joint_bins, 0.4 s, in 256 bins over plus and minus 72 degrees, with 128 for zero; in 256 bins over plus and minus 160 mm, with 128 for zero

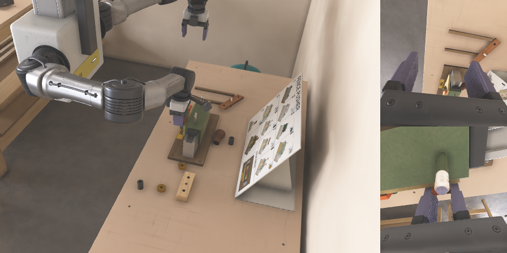R joints 104 26 -111 110 -83 72 -99, 466 -70 103, 0 0 -100, -1 -100 0, 23. L joints 92 65 -70 119 102 -108 -34, 420 321 249, 0 0 -100, 100 -1 0, 75. Torso joints 319. Base. Camera 715 -1164 989, -15 76 -63, 97 24 6

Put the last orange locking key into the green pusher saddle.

127 128 128 128 127 127 129 0 128 128 128 128 128 128 128 203 128 128 128 128
